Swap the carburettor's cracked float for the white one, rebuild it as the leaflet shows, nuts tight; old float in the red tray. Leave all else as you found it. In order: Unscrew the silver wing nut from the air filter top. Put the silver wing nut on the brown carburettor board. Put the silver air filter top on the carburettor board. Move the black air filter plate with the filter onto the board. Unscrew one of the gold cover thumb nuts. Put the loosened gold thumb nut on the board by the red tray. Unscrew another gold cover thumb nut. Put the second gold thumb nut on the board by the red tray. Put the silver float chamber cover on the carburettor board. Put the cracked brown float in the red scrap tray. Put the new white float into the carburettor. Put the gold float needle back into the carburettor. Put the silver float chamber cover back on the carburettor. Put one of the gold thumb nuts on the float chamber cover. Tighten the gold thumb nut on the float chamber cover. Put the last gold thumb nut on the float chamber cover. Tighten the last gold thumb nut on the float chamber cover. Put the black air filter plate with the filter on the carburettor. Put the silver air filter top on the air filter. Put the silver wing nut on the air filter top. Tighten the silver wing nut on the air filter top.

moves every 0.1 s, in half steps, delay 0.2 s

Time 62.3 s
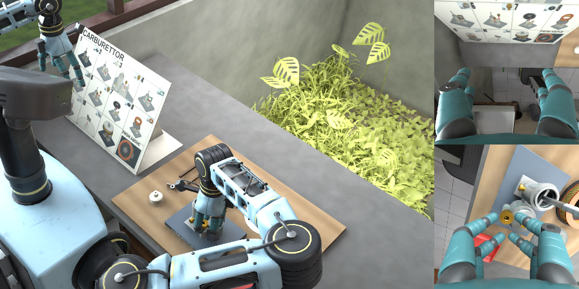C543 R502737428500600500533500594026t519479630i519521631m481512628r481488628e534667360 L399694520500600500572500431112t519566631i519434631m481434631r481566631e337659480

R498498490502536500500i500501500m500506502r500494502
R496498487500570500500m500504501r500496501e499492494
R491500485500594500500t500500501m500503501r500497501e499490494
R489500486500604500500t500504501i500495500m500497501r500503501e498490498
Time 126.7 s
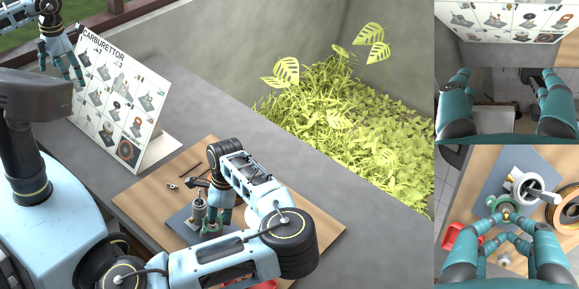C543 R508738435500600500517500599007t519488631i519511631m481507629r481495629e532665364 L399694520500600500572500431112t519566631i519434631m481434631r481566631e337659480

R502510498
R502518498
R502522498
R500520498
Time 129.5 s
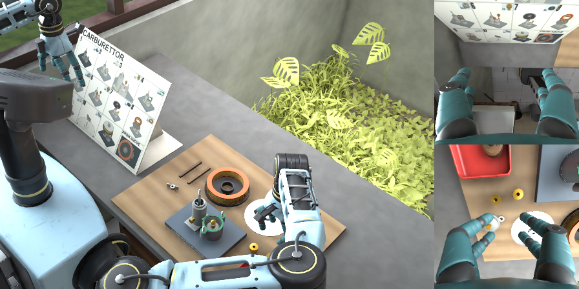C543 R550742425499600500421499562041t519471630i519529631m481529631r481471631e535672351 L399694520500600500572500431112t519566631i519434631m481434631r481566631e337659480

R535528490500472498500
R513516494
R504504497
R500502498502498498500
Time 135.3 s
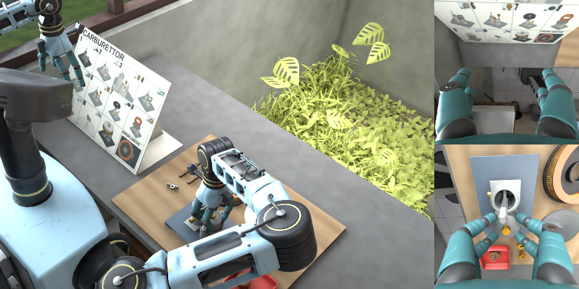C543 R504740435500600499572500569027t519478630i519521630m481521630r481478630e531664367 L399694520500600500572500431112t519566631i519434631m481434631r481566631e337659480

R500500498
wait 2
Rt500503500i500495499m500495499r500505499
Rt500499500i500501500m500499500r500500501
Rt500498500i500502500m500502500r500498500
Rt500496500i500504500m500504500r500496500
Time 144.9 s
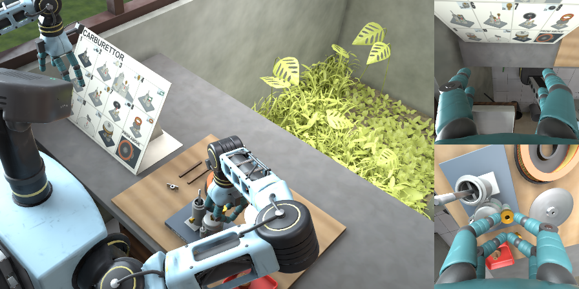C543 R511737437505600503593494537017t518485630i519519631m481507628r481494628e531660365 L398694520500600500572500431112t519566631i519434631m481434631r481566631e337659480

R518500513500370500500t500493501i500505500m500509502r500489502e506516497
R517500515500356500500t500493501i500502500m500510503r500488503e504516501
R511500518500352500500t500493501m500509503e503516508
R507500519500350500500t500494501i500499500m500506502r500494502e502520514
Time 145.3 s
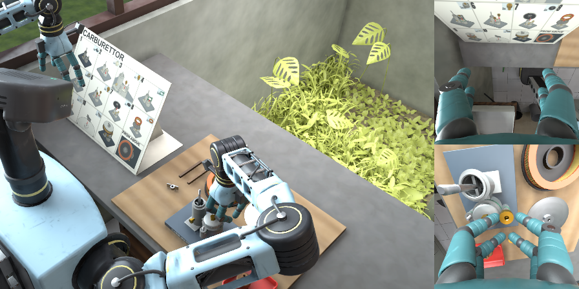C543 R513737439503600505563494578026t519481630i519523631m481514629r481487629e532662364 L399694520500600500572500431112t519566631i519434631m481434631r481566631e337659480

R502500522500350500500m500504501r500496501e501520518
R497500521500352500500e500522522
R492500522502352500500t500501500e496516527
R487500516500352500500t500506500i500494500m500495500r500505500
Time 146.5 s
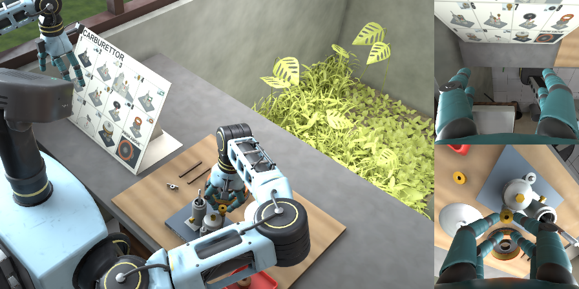C543 R511737446494600501406494533016t518483630i519516631m481507627r481494627e531668371 L399694520500600500572500431112t519566631i519434631m481434631r481566631e337659480

R514498477500648500500e504480473
R510498474502648500500e504486475
R504498473502648500500e502484477
R497498472500648500500e499482484
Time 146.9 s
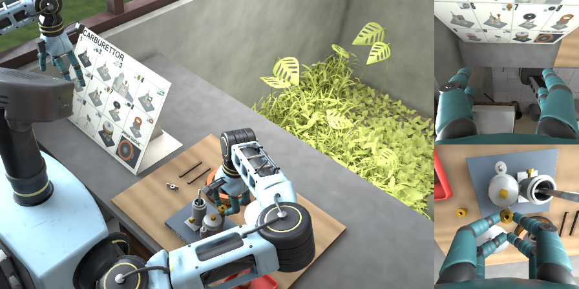C543 R514737444497600505455494589016t518484630i519516631m481506627r481494627e532665367 L399694520500600500572500431112t519566631i519434631m481434631r481566631e337659480

R493498473500648502500e496480490
R488498476500648502500e495480495
R483498481502646500500e494482503
R481498485500640500500t501509497i500485494m500494497r500506497e493484509
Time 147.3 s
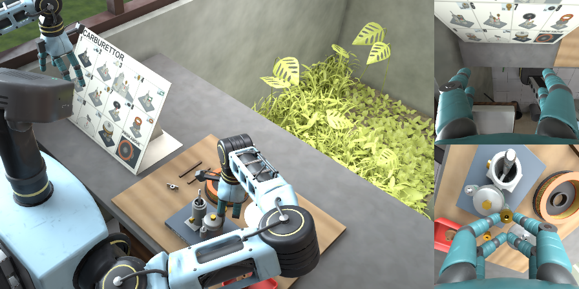C543 R514737439502600506551494586015t518484630i519516631m481506627r481494627e532662364 L399694520500600500572500431112t519566631i519434631m481434631r481566631e337659480

R484498491500604500500t500503499i500495498m500498499r500502499e494486511
R491498495500562500500t500499500i500501500m500501500r500499500
Rt500497500i500503500m500503500r500497500
Rt500496500i500504500m500505500r500495500
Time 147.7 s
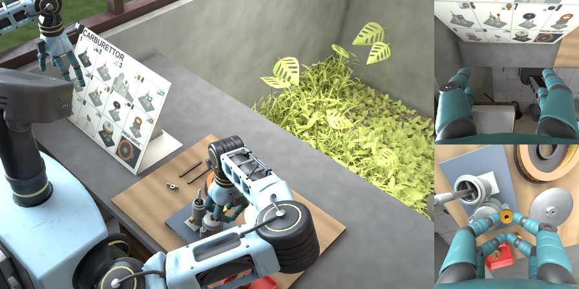C543 R511737437505600503593494536018t518483630i519517631m481507627r481493627e531659365 L399694520500600500572500431112t519566631i519434631m481434631r481566631e337659480

R500500498m500504500r500496500
Rt500498500
Rt500499500m500505502r500495502
Ri500501500
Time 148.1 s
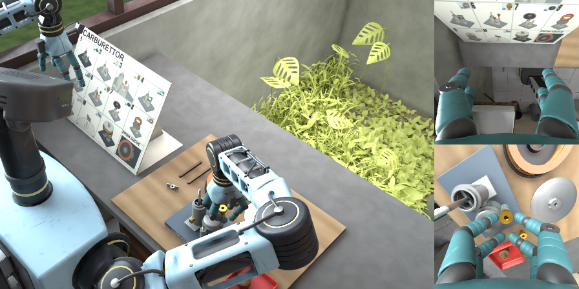C543 R511737437506600503594494533025t518480630i519521631m481511627r481489627e530659366 L399694520500600500572500431112t519566631i519434631m481434631r481566631e337659480

Rm500504501r500496501
Rt501500500m500502500
hold
R504500499500478500500
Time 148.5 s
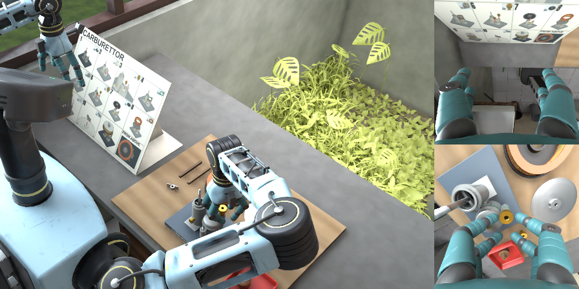C543 R511737437506600503594494533026t518479630i519522631m481515629r481485629e530659366 L399694520500600500572500431112t519566631i519434631m481434631r481566631e337659480

R511500502500432500500t499500500
R515500508500388500500e507516491
R518500511500362500500m500501501r500499501e507518493
R515500516500354500500t500499501e504518501
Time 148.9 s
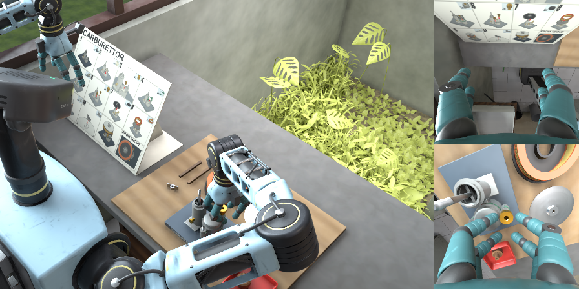C543 R513737438504600505572494569024t518481630i519522631m481516629r481484629e531661365 L399694520500600500572500431112t519566631i519434631m481434631r481566631e337659480

R509500519500352500500t500498501e503518508
R503500520500352500500m500502501r500498501e502520514
R499500520500354500500e499516520
R495500521500354500500
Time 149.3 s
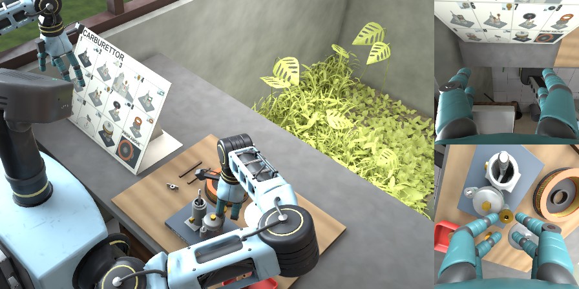C543 R514737442499600505491494599026t518479631i519522631m481517630r481483630e532664365 L399694520500600500572500431112t519566631i519434631m481434631r481566631e337659480

R489498520500354500500m500502501r500497501
R485498517500352500500t501505500i500495500m500498501r500503501e496516525
R480500512500352500500m500497501e494512527
R481498507502372500500t500505500i500495500e494506523
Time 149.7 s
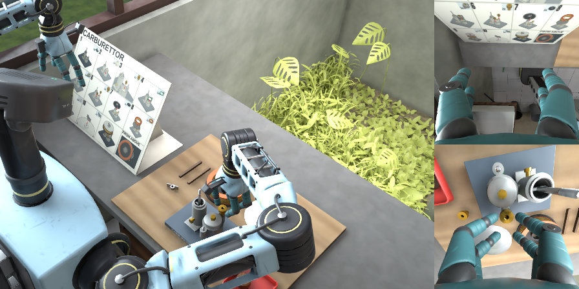C543 R513737445495600503424495565025t518480631i519521631m481518631r481481631e531667370 L399694520500600500572500431112t519566631i519434631m481434631r481566631e337659480

R486500502500414500500t500501499i500497499m500498499r500503499e496508515
R498498498500478500500t500506497i500490496m500491496r500509496e499504504
R509500494500552500500t500511496i500483493m500485493r500515493
R516498489502608500500t500510496e505492481
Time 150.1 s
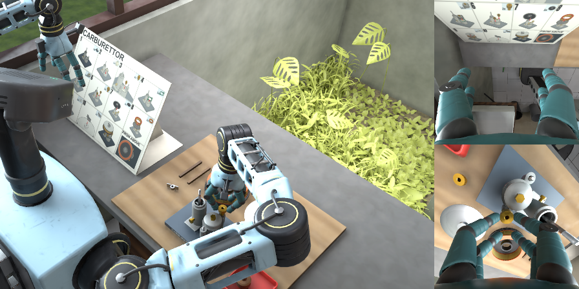C543 R511737446494600500402494517017t519483630i519517631m481512629r481489629e531668373 L399694520500600500572500431112t519566631i519434631m481434631r481566631e337659480

R520498484502638500500t500510496i500483493m500491496r500509496e506486475
R517498481502646500500t500511496i500482493m500493497r500507497e504482475
R512498478500646500500t500510496i500482492e504486475
R508498474500646500500e502484477
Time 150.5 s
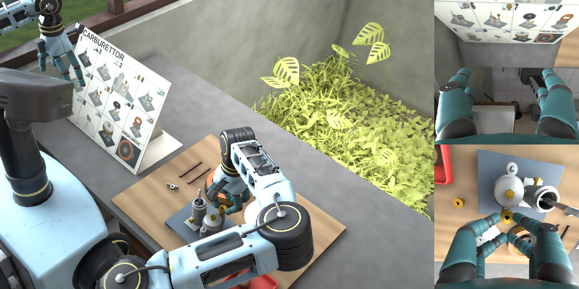C543 R514737444496600505443494582016t519484630i519516631m481506627r481494627e532666369 L399694520500600500572500431112t519566631i519434631m481434631r481566631e337659480

R504498473500648500500e501482480
R498498474502648500500e499482484
R492498475502648502500e496480490
R488498478502648502500e495482497
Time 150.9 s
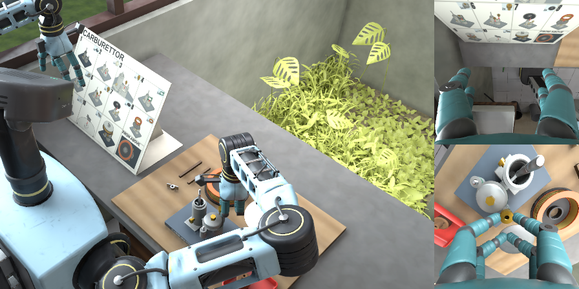C543 R514737440502600506528494596016t518484630i519516630m481506627r481494627e532663365 L399694520500600500572500431112t519566631i519434631m481434631r481566631e337659480

R484498480500648502500e493480505
R484498487500628500500t500506498i500490496m500496498r500504498e492482512
R488498492500586500500t500501500i500499500m500499500r500501500
R497498496500522500500t500498500i500502500m500502500r500498500
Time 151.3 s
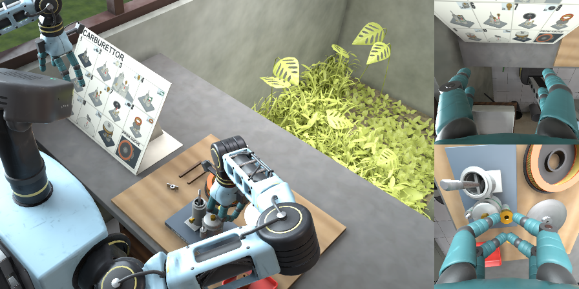C543 R512737437505600504586494550016t518484630i519516630m481506627r481494627e531660365 L399694520500600500572500431112t519566631i519434631m481434631r481566631e337659480

R508498501500448500500t500496500i500504500m500504500r500496500
R515500508500392500500e507516493
R516500511500364500500e507518495
R513500516500354500500m500505501r500495501e504516501
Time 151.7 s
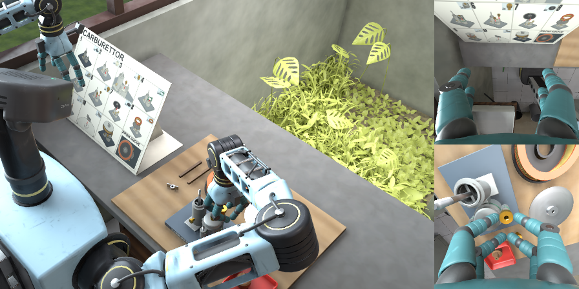C543 R513737438505600504579494561023t518480630i519520631m481510627r481491627e531661364 L399694520500600500572500431112t519566631i519434631m481434631r481566631e337659480

R509500519500352500500m500504501e503520508
R505500519500352500500i500501500m500506502r500493502e502522514
R499498520500354500500m500506502r500493502e500520522
R495500521500354500500t500499501m500506502r500494502e498518525
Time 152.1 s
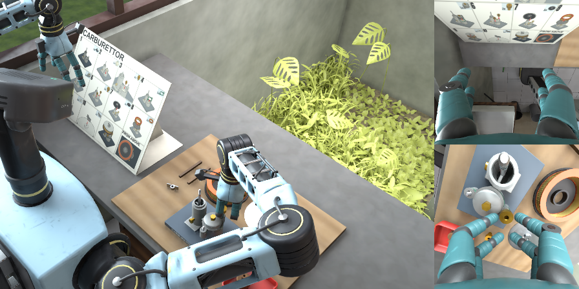C543 R514737442499600506492494599025t518479630i519521631m481515628r481485629e532664365 L399694520500600500572500431112t519566631i519434631m481434631r481566631e337659480

R489500520500352500500m500505502r500495502e497520529
R485500517500352500500t500503501i500496501m500499502r500501502e495516529
R480500512500352500500t500504500e494514527
R481498507500374500500t500505500i500496500m500496500r500504500e494512525
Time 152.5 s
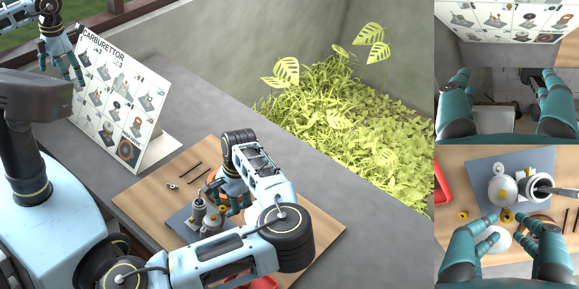C543 R513737445495600503424494565025t518479631i519521631m481519631r481480631e531667370 L399694520500600500572500431112t519566631i519434631m481434631r481566631e337659480

R486498502500414500500t500501500m500499500r500502500e496508515
R498498498502478500500t500505498i500491497m500492497r500508497e499500504
R509500492502552500500t500510496i500484494m500485494r500515494
R516500489502608500500t500513495i500481492m500482492r500518492
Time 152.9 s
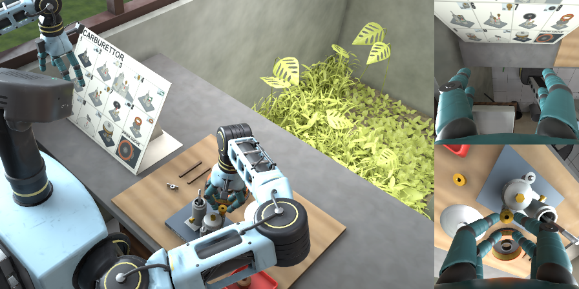C543 R510737446494600500401494514018t518483631i519517631m481516631r481485631e531668373 L399694520500600500572500431112t519566631i519434631m481434631r481566631e337659480

R520498484500638500500t500511496i500481492r500513494e504486477
R517498481500646500500t500512496i500480492m500491496
R512498478500646500500
R508498474502646500500e502484477
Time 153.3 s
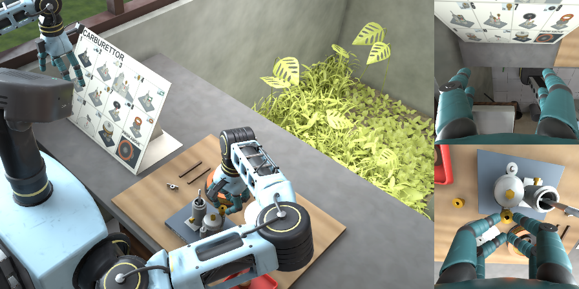C543 R514737444496600504443494582016t518484630i519516631m481506627r481494627e532666369 L399694520500600500572500431112t519566631i519434631m481434631r481566631e337659480

R504498473502648500500e501482480
R498498474500648500500e499480484
R492500475500648502500e497480492
R488500478500646502500e495480497
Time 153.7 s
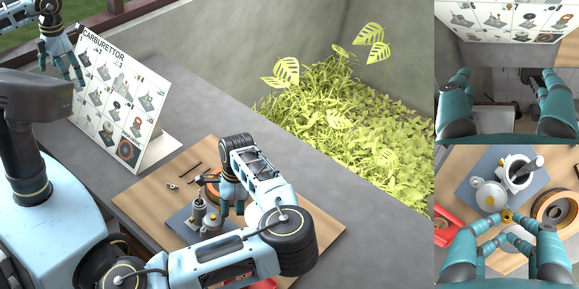C543 R514737440501600506517494598015t518484630i519516631m481506627r481494627e532663365 L399694520500600500572500431112t519566631i519434631m481434631r481566631e337659480

R484500480502648500500e493480505
R483500485500628500500t500507498i500489496m500495498r500505498e492484512
R488500492500588500500t500501500i500499500m500499500r500501500
R493500495500546500500t500498500i500502500m500502500r500498500
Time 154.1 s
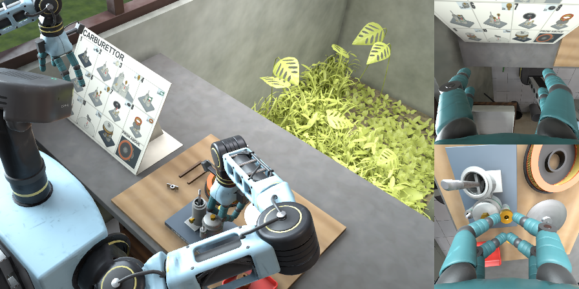C543 R512737437505600504586494551016t518484630i519516631m481506627r481494627e531660365 L399694520500600500572500431112t519566631i519434631m481434631r481566631e337659480

Rt500496500i500504500m500504500r500496500
Rt500495500i500504500m500505500r500495500
hold
Rt500496500m500502500r500498500
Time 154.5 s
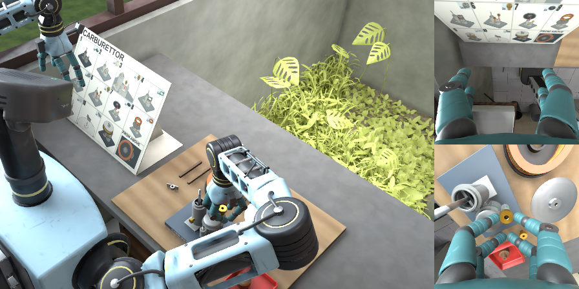C543 R511737437506600503594494532022t518481630i519520631m481509628r481490628e530659365 L399694520500600500572500431112t519566631i519434631m481434631r481566631e337659480

hold
R504500497500478500500
R511500502500430500500t500498501
R517500507500386500500e507516493
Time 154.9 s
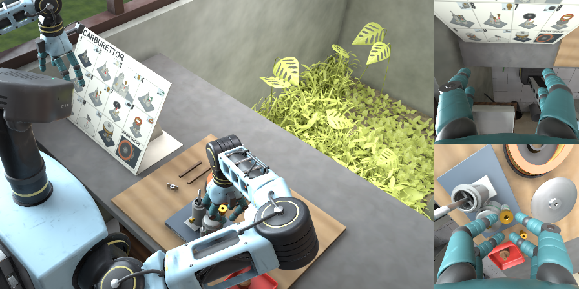C543 R511737437505600503593494535027t518478630i519521632m481511628r481489628e530659365 L399694520500600500572500431112t519566631i519434631m481434631r481566631e337659480

R518500511500362500500e507520495
R515502514500354500500e504518501
R509500517500352500500t500496501e504522510
R505500519500352500500e501520518
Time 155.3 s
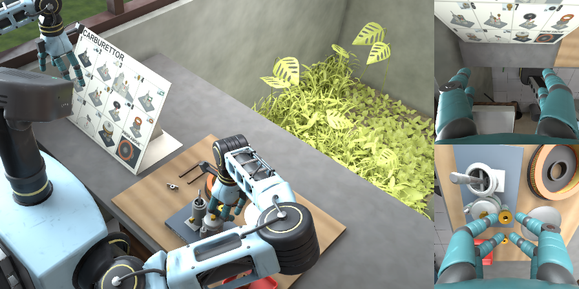C543 R514737439502600506546494589027t518479631i519521632m481511628r481489628e532662364 L399694520500600500572500431112t519566631i519434631m481434631r481566631e337659480

R500500522500352500500e500520522
R495500521500352500500t500501500m500503501r500497501e498518525
R489500518502354500500t500502500m500507502r500494502e496516527
R484498515502354500500t501505500i500494499m500503503r500497503e495514529
